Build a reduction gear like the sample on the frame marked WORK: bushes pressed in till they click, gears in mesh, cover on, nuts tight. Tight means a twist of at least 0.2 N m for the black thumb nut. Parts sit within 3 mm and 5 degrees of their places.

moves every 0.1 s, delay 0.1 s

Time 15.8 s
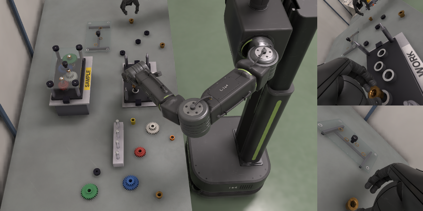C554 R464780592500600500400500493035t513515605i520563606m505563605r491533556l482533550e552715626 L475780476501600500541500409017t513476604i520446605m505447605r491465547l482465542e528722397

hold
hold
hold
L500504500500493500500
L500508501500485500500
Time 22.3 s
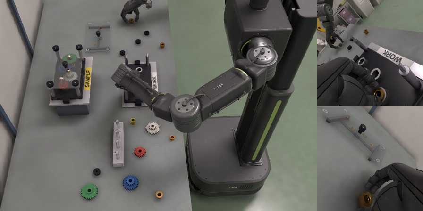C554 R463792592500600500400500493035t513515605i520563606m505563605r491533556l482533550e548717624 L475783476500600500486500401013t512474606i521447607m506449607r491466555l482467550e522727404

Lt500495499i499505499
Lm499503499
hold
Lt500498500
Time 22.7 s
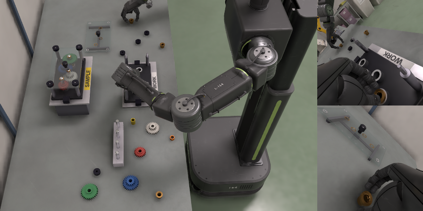C554 R463792592500600500400500493035t513515605i520563606m505563605r491533556l482533550e549717624 L475782477500600500486500401007t512471605i520451606m505451606r491466555l482467550e523727404

hold
R501499499500499500500t500506500i500494500m500495500 L502495496500496500500t500505500i500495500m500495500
R501499500500498500500 L503488490500488500500t500511500i500489500m500489500
R501499500500497500500t500506500i500494500m500495500 L505483478500481500500t500514500i500486500m500486500
R501499500500497501500t500506500i500494500m500495500 L509483463500477500500
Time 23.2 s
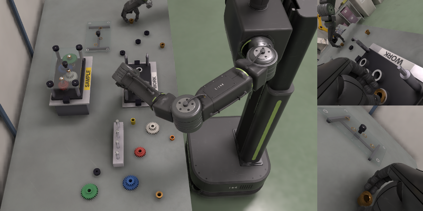C554 R463792592500600500400500492028t513519605i520559606m505560605r491533556l482533550e549717624 L475781476500600500490500400013t512474605i520448606m505447606r491466555l482467550e524726402

R501499499500496501500t500505500i500494500m500495500 L512486450501476500500
R501499499500496500500t500505500i500494500m500495500 L514490443501475500500e542489459
R501499499500496500500t500500499i500499500m500495500 L514493441500475500500e545489462
R501499499500497500500i500500499m500497500 L514495441500476499500
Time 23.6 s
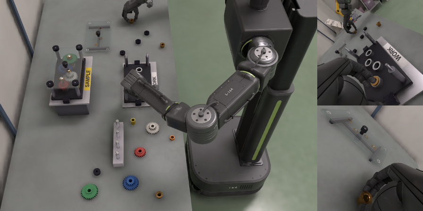C554 R463792592500600500401500488019t513523605i520554606m505554605r491533556l482533550e549717625 L478776462499600500517500402034t512484605i520437606m505437606r491466555l482467550e535722389

R501497499500497500500t500508498i499495498m500498499r500500499 L514496442500476499500
R501493499500496500500t501514497i499492498m500498498r500500498l500500498 L514497441500476500500
R501483498500496500500t501511498i499494499r500500497 L514498441500476500500
R502471495500496500500t501511498i499494499m500497499 L514498441500475500500
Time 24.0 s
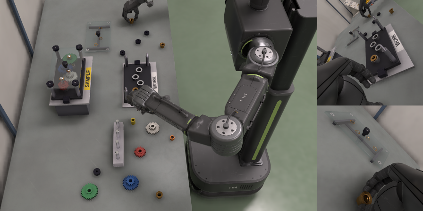C554 R463791592500600500401500484017t512524605i520554606m505554605r492533555l482533549e549716625 L483775440499600500547501412034t512484605i520437606m505437606r491466555l482467550e556720377

R503461484500496500500i499493498m500496499r500500498l501500498 L514498441500475499500
R506457469500495500500r500500498 L514498441500475499500
R507459454500495500500t501511497i499492498m500495498r500500498l501501498 L514499441500476500500
R509466442500495500500t502512497r500500498l500500498 L514500441499476500500
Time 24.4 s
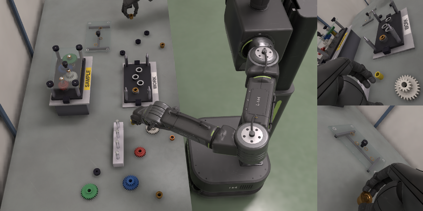C554 R464780588500600500402500479017t512524605i520554606m505554605r492533552l483533547e551715626 L487774423500600501568501426034t512484605i520437606m505437606r491466555l482467550e568719373

R510475436500496500500t502514496i499492497m499494497r500500498 L514500441499476500500
R510481432500496500500i498491497r500500498l500500498 L514500441499476500500
R511486431500496500500r500500498e465484482 L513500442500476500500
R511489430500495500500r500501498l500501498 L514500442500475500500
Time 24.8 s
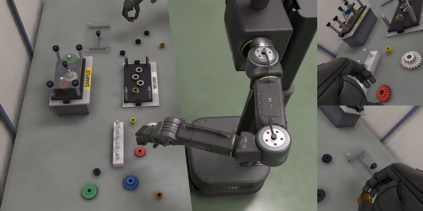C554 R467771568500600500403500475016t512524605i521553606m505553605r492533550l482533545e545712623 L492774403500600500585501448034t512484605i520437606m505437606r491466555l482467550e582718371

R511491430499495500500 L514501441500475499500
R512493430499495500500 L514502441499475499500
R512495430499495500500 L514504442499476500500
R512497430500495500500m501496499r500501499l500501499e455490459 L514506443499476500500e517502502
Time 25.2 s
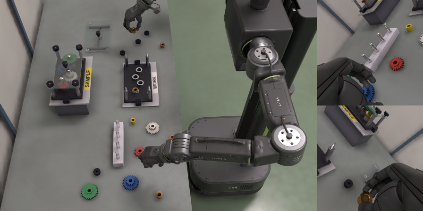C554 R471767545500600500405500470017t513524605i520553606m504553605r492534548l482534544e532707615 L497775384500600501597500474034t512484605i520437606m505437606r491466555l482467550e591717371

R511500430500496500500e455491454 L512509450499477500500e512504501
R511505430499496500500e457496451 L509512463500480500500
R510513436499495500500e461504449 L505512479500485500500
R509524445499495500500r499501500e467511453 L503508491
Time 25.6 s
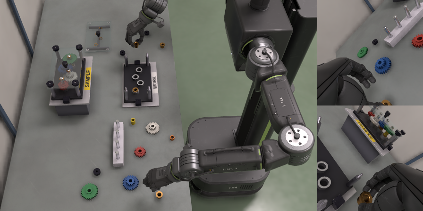C554 R475768518500600501407500464017t513524605i520553606m506553605r492535547l482535543e515705596 L501778366500600501600500502034t512484605i520437606m505437606r491466555l482467550e596718372

R508530461499496500500
R505530478499496500500
R503523491
R502513498
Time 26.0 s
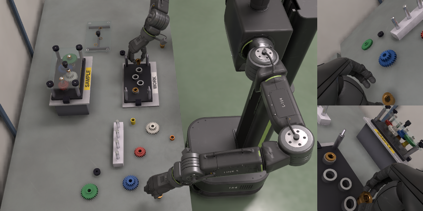C554 R477776506500600500408501460017t513524605i520553606m506553605r491536547l482535543e509709587 L501780364500600501600500507034t512484605i520437606m505437606r491466555l482467550e596718372

hold
hold
hold
hold
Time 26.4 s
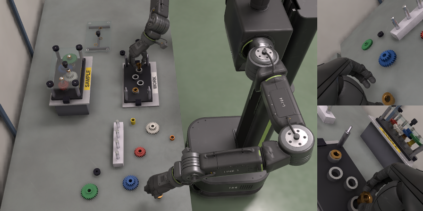C554 R477779505500600500409500459017t513524605i520553606m506553605r491536547l482535543e508711587 L501780364500600501600500507034t512484605i520437606m505437606r491466555l482467550e596718372

hold
hold
R501500503 L501498503
R501500504
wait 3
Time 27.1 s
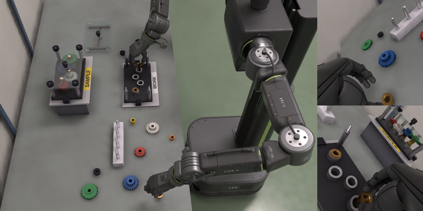C554 R477779506500600500409500459017t513524605i520553606m506553605r491536547l482535543e509711587 L501780365500600501600500507034t512484605i520437606m505437606r491466555l482467550e596718372

R500501501500499500500
R500505500500492500500
R500509500500485500500
R501510499500479501500
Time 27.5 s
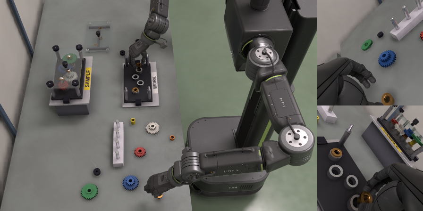C554 R477780506500600500411500455017t513524605i520553606m506553605r491536547l482535543e509711587 L501780365500600501600500507034t512484605i520437606m505437606r491466555l482467550e596718372

R501508500500479501500e502497503
R501505500500490501500
R501503500500503500500
R501502500499514500500
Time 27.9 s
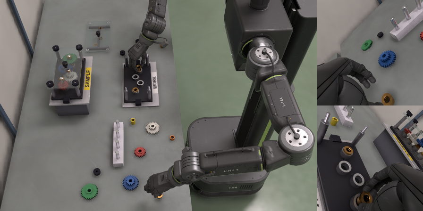C554 R477783505499600500420500440017t513524605i520553606m506553605r491536547l482535543e509711589 L501780365500600501600500507034t512484605i520437606m505437606r491466555l482467550e596718372

R499501501499518500500
R499501502500520500500
R500501503500520500500
R501501503500520500500
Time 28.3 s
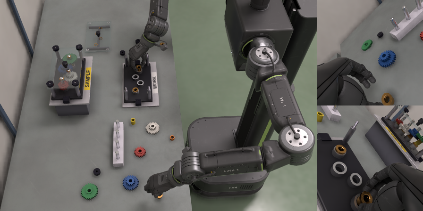C554 R477784505500600500410500456017t512524605i520553606m506553605r491536547l482535543e508713587 L501780365500600501600500507034t512484605i520437606m505437606r491466555l482467550e596717372

R502501502500520500500
R502501501500520500500e493501484
R503501500500520500500e492497480
R501500499500520501500e491489476
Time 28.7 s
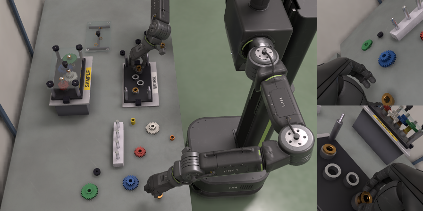C554 R477784506500600500402500481017t513524605i520553606m506553605r491536547l482535543e506715582 L501780365500600501600500507034t512484605i520437606m505437606r491466555l482467550e596717372

R500500499500520500500e492487477
R500500500500520500500e492484474
R500500502501520500500e493484474
R501501502501520500500e494484474
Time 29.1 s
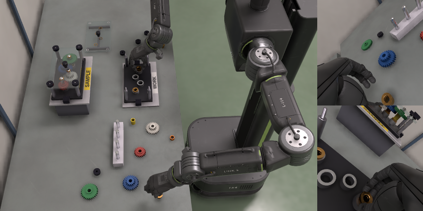C554 R477785505500600499400500501017t512524605i520553606m506553605r491536547l482535543e504712577 L501780365500600501600500507034t512484605i520437606m505437606r491466555l482467550e597718372

R501504502501519500500e495487476
R501503501500514500500e497491481
hold
hold
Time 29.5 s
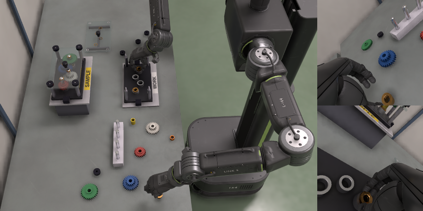C554 R477785505500600500402500521017t512524605i520553606m506553605r491536547l482535543e503707568 L501780365500600501600500507034t512484605i520437606m505437606r491466555l482467550e597718372

hold
hold
hold
R501500501t501507498i500496499m500498499
R501498501t499500500i500499500m500500501e500494496
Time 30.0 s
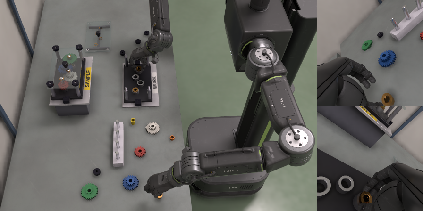C554 R477785505500600500402500522017t513524605i520553606m506553605r491536547l482535543e503706568 L501780365500600501600500507034t512484605i520437606m505437606r491466555l482467550e597718372

R501495501t500499500i500501500m500501500e500490494
R501492501t500499500i499502500m500502500e501485494
R501492501t500499500i500503500m500503500e502484495
R502494501t500498500i500503500m500503500e502487495
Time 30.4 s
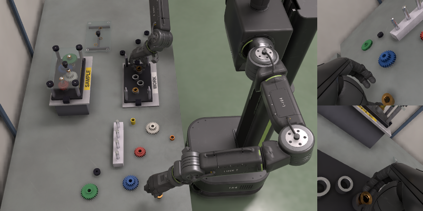C554 R477784505500600500402500522021t512521605i520555606m506555605r491536547l482535543e503702567 L501780365500600501600500507034t512484605i520437606m505437606r491466555l482467550e596718372

Rt500495500i500507500m500506500r500500501l500499503e501492496
Ri500505500r500498505
Rt500497499l501498505
Ri500501499r500499503l501500503
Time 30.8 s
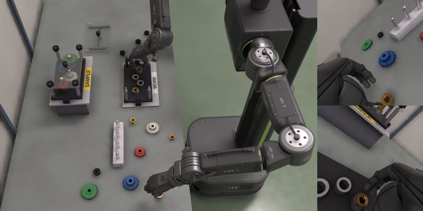C554 R477783505500600500402500522030t512518605i520560606m506560605r491535549l481534545e503700566 L501780365500600501600500507034t512484605i520437606m505437606r491466555l482467550e596718372

Rr500500502l500500503
R501499501l500500502
R501499501500499501500t500506500i500493500m500495500r500500503l500499503 L501504501
R501499501500498501500t500512500i500489500m500489500e501494497 L501514501499500501500
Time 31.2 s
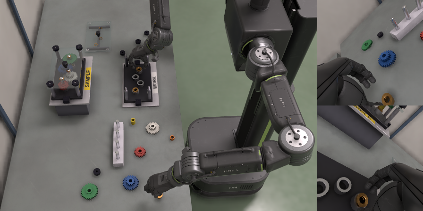C554 R477783505500600500402500522032t512517604i520561605m506561605r491534553l482533549e503700566 L501780365500600501600500507034t512484605i520437606m505437606r491466555l482467550e596718372

R501499501500497500500i500489500m500488500e502490496 L501522501
R501500501500497500500t500509500i500495500m500495500e502489495 L502526501
R500499501500497500500t500503500i500496500m499496500e501493496 L501524501
R501499502500497500500t500499500i499500500m500499500e501495499 L501519502
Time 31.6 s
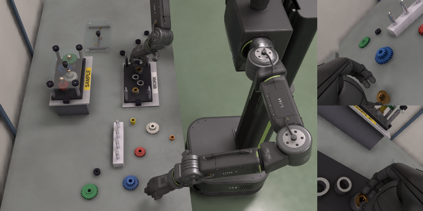C554 R477783505500600500402500519010t512528604i520550605m506550605r491534555l482532550e504698565 L501786365500600500600500507034t512484605i520437606m505437606r491466555l482467550e595718372

R501499502500496500500t501509497i499494498m499493498r500500499l501500499 L501512502
R501500501500496500500t500501500i500499500m500499500r501500500l501500500
Rt501508498i500496499m500496498l501500499 L501502501
R501502501t502516493i499492497m500492496r500500498l500500498
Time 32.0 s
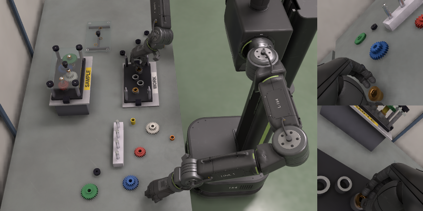C554 R477783506500600500401500515001t513533603i519547604m505546604r491534555l482532550e504696565 L501791365500600500600500507034t512484605i520437606m505437606r491466555l482467550e593718372

R501504501t500501500i500499500m500499500r500500501l500501500
R501507501t499494502i500503501m500504502l500500501
R501507501l500500501
R501508501t500495502
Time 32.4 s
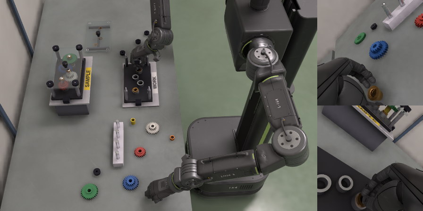C554 R477784505500600500401500514000t513535603i519545604m505545604r492534555l482533550e504697565 L501792365499600500600501507034t512484605i520437606m505437606r491466555l482467550e593718372

R501510502t500495502i501504502
R501511502t500494502m500504502 L500499501
R501512502t501493502i501505502
Rt501493502i501507502m500505502
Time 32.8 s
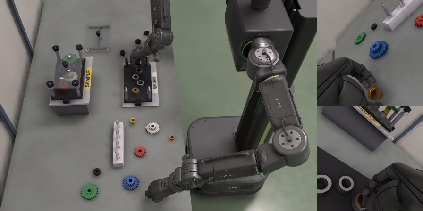C554 R477784505499600500401499514000t512534603i519544604m505546604r492534556l482533550e504698565 L502792365499600500600501507034t512484605i520437606m505437606r491466555l482467550e593718372

R502509502t501492503i502508503
R502504502t501491503i502509503m501506503
R502499502t501490503i502509503
R501494501t501489502i502510503m501505503
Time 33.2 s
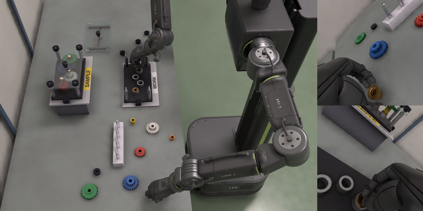C554 R477784505499600500401499514000t512535604i519545604m505547604r492534556l482533550e504698565 L502792365499600500600501507034t512484605i520437606m505437606r491466555l482467550e593719372

R502492501t501488502i502510503e502492500
R502493501i501503501
R502495501t500502499i499496499m500499499
Rt499506499i499494498m499497498
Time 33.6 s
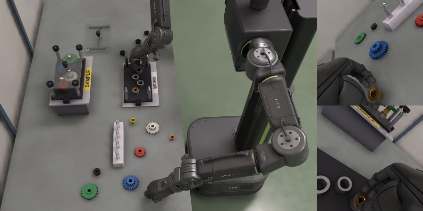C554 R477783506500600500401500514016t513524606i521554607m506552607r492534556l482533550e504696565 L501792365500600500600501507034t512484605i520437606m505437606r491466555l482467550e593719372

R501499501
hold
R501498501500498500500t500498500i500503500m500502500 Lt500495500i500504500m500504500
R501489501500492500500t500492500i500509500m500508500 L501499501500501500500t500493500i500506500m500506500
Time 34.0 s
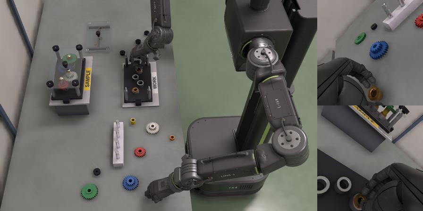C554 R477782506500600500401500514006t513530605i520548605m505549605r492534556l482533550e504696565 L501792365499600500600501507034t512484605i520437606m505437606r491466555l482467550e593719372

R502477503500484500500t500486500i500514500m500514500 L501499501500502500500i500506500
R504465507500478500500 L501499501500503500500t500494500i500507500m500506500
R508458513499475500500 L501499501500503500500t500495500i500507500m500506500
R514460523499475500500e527481553 L501499501500503500500t500495500i500507500m500506500
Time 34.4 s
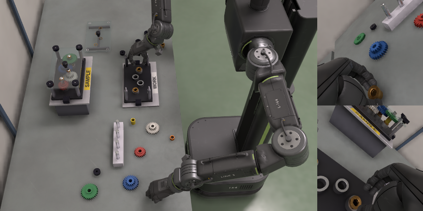C554 R477776506500600501400500500029t512519605i520560605m505561605r492534556l482533550e507692570 L501792365500600500600500505021t512478605i520444606m505443606r491466555l482467550e593719372

R520466533500475500500e532492562 L501499501500503500500t500496499i499503499m500502499
R524477540500475500500e536508570 L501499501499504500500t501491497i499503498m500503498r500500499l501500499
R527486545500474499500e542522574 L500498502499504500500t502486495i499505497m500504497r500500497l501500498
R528494547500474499500e548533574 L500494501500504500500t502486495i499506498m500505497
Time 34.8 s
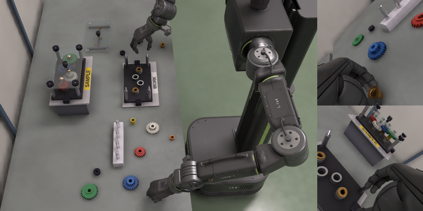C554 R483765515500600500404500471035t512516605i520563605m505563605r492534556l482533550e516688590 L501792365500600500600500502019t512477605i520446606m505445606r491466555l482467550e593718372

R529499548500474499500e554540568 L500488502500503500500t501487496i499507498m500506497l501500498
R529503548500475500500e560543562 L501477503500503500500t501488497r500500498l501500498
R528507547500475500500e563543553 L500465508500503500500r500500498
R528512546500475499500e563542542 L498456520500504500500m500506498r500500498l500500498
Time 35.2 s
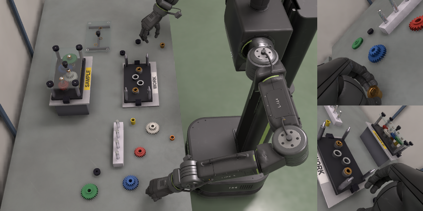C554 R491763530500600500417500444035t512516605i520563605m505563605r492534556l482533550e533700613 L501788365500600500600500498017t512475604i521446605m505445605r492466553l483467548e594718372

R527518545500475499500 L495451534500504500500
R523528539500475499500 L493457549500504500500r500500498l500500498
R518535531500475500500 L491465559500503500500
R511536519500478500500 L490475566500503500500
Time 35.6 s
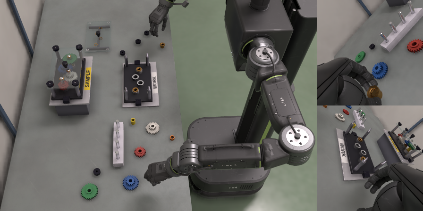C554 R500769545500600500436500423035t512516605i520563605m505563605r492534556l482533550e553713626 L499774374500600500600500493017t512475604i521446605m505445605r492467551l482467546e596718372

R506530510500482500500 L490482569500503500500r500499498l500499498
R503519504500488500500 L490488570500504500500
L490491571501504500500
L490493572501504500500
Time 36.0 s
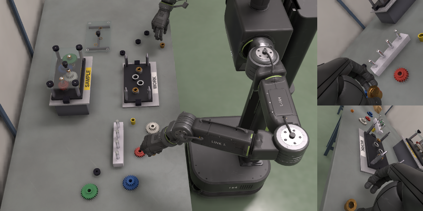C554 R502779550500600500455500410035t512516605i520563605m505563605r492534556l482533550e556716627 L495767399500600499599500489017t512475604i521446605m505445605r492466548l482466543e587717371

L490494573501504500500
L490495572r500499499l500499500e446500506
Re500502500 L489496572500504501500e442498510
L490498572500504501500
